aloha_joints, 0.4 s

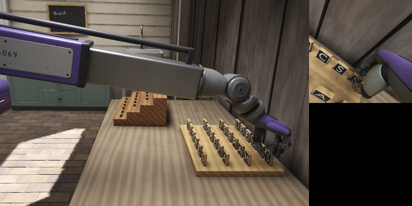R joints -6 81 235 -6 -38 9, 884 84 53, 10 0 -99, 99 0 10, 22, tips 15 29 122, 23 66 123, 6 66 123, -9 31 78, -18 32 70. Torso joints 658. Base. Camera 526 -543 382, 5 96 -29, 100 -4 3
[-0.097, 1.407, 0.235, -0.109, -0.662, 0.160, 0.23, 0.015, 0.029, 0.122, 0.023, 0.066, 0.123, 0.006, 0.066, 0.123, -0.009, 0.031, 0.078, -0.018, 0.032, 0.070, 0.658, 0.000, 0.000, 0.000]

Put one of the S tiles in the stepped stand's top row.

[-0.098, 1.408, 0.235, -0.109, -0.663, 0.161, 0.14, 0.016, 0.038, 0.122, 0.021, 0.063, 0.123, 0.004, 0.063, 0.124, -0.009, 0.031, 0.077, -0.018, 0.033, 0.071, 0.658, 0.000, 0.000, 0.000]
